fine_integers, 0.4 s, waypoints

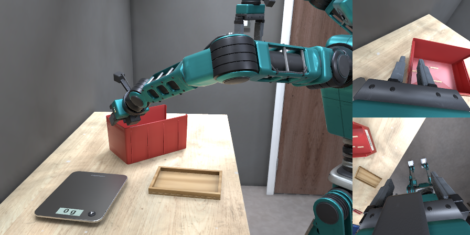R 403 75 354, 0 0 -100, 0 -100 0, 94. L 526 531 142, 81 -10 -58, -12 -99 1, 31. Camera -342 1033 482, 72 -61 -32, -65 -76 0
40251,7524,35406,-31403,2,-10,9400,52573,53098,14168,27342,-1538,14174,3100

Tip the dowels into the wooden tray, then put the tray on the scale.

40238,7538,35420,-31404,1,0,9400,54819,52888,10430,27339,-1540,14219,3100
